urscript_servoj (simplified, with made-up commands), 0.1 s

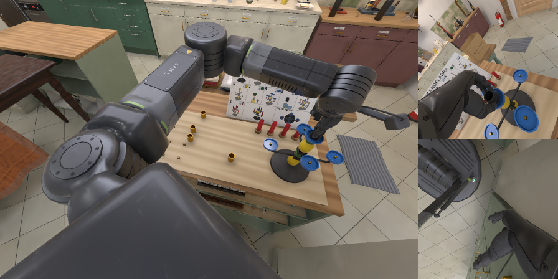R joints -32 11 1 117 0 -108 0, 38 -296 735, -86 -17 -48, 50 -9 -86, 96, tips 15 -12 123, 24 105 124, 6 106 125, -10 40 66, -21 39 60. L joints 96 22 -94 99 60 -78 79, 513 20 1076, -1 0 -100, -100 4 1, 23, tips 17 -27 124, 24 -67 125, 6 -65 124, -10 -40 59, -21 -40 53. Torso joints 371. Base. Head 44 53. Camera 44 50 1455, 43 42 -80, 69 -72 0
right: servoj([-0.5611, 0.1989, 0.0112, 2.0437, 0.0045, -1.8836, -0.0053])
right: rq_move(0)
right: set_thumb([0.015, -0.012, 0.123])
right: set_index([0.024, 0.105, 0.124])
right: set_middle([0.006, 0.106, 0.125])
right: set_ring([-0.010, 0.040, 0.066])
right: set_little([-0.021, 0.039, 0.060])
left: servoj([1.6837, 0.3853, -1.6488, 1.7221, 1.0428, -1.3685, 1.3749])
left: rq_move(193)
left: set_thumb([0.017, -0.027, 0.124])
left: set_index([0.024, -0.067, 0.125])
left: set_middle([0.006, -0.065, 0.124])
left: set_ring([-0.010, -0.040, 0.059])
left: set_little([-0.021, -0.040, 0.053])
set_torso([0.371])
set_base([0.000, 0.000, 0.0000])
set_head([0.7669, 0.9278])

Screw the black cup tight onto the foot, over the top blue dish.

right: set_index([0.023, 0.106, 0.124])
right: set_little([-0.022, 0.039, 0.061])
left: servoj([1.6669, 0.5039, -1.6329, 1.7204, 1.2021, -1.0648, 0.8230])
left: rq_move(231)
left: set_thumb([0.016, -0.042, 0.120])
left: set_index([0.022, -0.058, 0.123])
left: set_middle([0.006, -0.060, 0.122])
left: set_ring([-0.010, -0.041, 0.057])
left: set_little([-0.021, -0.041, 0.051])
set_base([0.000, 0.000, 0.0004])
